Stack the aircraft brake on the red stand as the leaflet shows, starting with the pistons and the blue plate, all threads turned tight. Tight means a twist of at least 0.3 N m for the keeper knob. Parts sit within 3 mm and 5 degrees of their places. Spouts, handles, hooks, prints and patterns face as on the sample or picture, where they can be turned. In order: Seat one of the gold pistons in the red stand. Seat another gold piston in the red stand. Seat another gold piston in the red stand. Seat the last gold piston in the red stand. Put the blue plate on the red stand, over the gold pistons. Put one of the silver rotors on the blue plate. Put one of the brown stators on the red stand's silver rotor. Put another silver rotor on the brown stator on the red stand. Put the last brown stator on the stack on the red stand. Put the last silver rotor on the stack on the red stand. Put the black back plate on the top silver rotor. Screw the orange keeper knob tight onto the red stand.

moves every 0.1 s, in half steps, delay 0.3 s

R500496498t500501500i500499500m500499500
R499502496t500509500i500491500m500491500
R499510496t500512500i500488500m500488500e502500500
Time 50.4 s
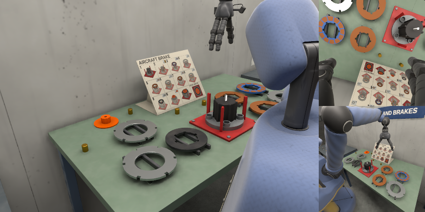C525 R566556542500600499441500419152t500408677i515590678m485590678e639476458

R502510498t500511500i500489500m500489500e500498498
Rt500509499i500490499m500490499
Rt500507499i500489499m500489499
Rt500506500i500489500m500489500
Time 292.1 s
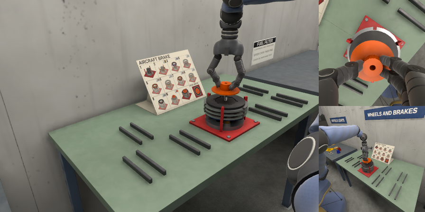C525 R558588488500600500593500464030t500473675i515525677m485526678e654492429

Ri500490497
hold
R500500498
R500504498
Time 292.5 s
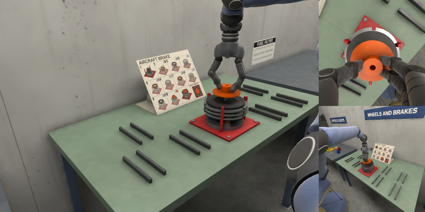C525 R559589488501600500594499465030t500473676i515525677m485526678e653492430

R500506498500500498500
R500508498
R500508498
R502510498
R502512498
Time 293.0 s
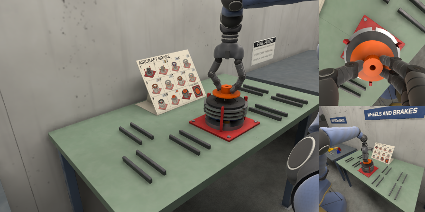C525 R559590488501600500594499465030t500473676i515525677m485526678e653493431

R502514498
R500512498
R500510498
R502506498
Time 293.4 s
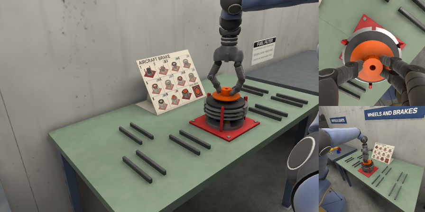C525 R559593488502600500594499465030t500473676i515525677m485526678e653494432

hold
Rt500517494i500489497m500485495
Rt500520493i500487496m500484495
Rt500522492i500485496m500482494
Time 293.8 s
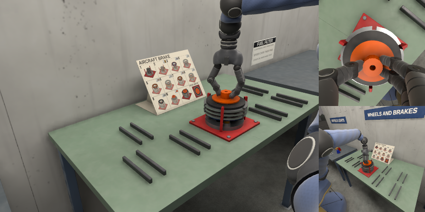C525 R559596488502600500594499465030t500473676i515525677m485526678e654495433

R502500498500518500500t500521492i500486496
R502500498500556500500t500520493i500487496
R502500498500588500500m500483495
R502500498500598500500
R502500498500600500500
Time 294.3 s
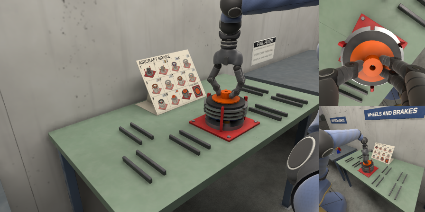C525 R559596488502600500589499455030t500473676i515524677m485526678e654495434

R502500498502600500500
R502500498502598500500e506516515
R502500498502594500500e498496498
R502500498500592500500e492482485
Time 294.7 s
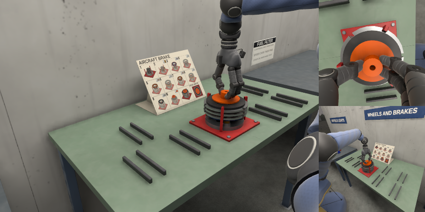C525 R559596489501600499546499411030t500473676i515525677m485526678e655500437

R502500498500596500500
R502500498502598500500
R502500498502596500500
R500500498502594500500t500518493i500488496e506514513
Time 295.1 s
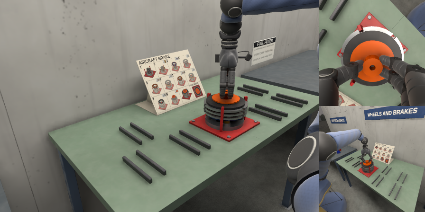C525 R559596488501600499468500405030t500473676i515525677m485526678e655499436

R500500498502592500500e494484487
R500500498502592500500e492480485
R500498498502592500500
R502500498500594500500
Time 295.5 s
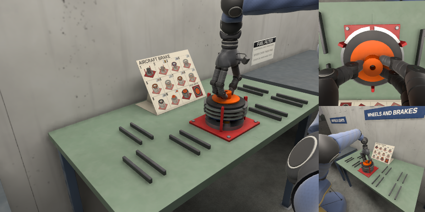C525 R559596488501600499418500442030t500473676i515525677m485526678e657501438

R502500498500594500500
R500498498502592500500e502514514
R500498498502566498500
R500500500500528498500
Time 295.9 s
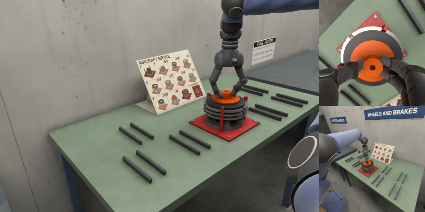C525 R559596488501600499400501508030t500473676i515525677m485526678e657500437

R502498500500506500500
R502498500
Rt500517494i500489497m500486495
Rt500508498i500495499m500493498
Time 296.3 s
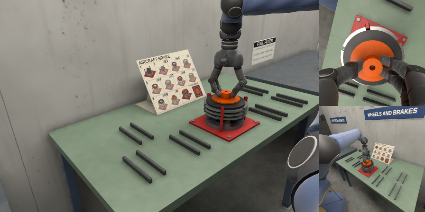C525 R559596488501600499415501552030t500473676i515525677m485526678e657502439

Rt500499500i500501500m500501500
Rt500498500i500502500m500502500
Rt500497500i500503500m500503500
Rt500497500i500504500m500504500
Rt500490500i500511500m500511500
Rt500488500i500517500m500513500
Ri500514500m500510500
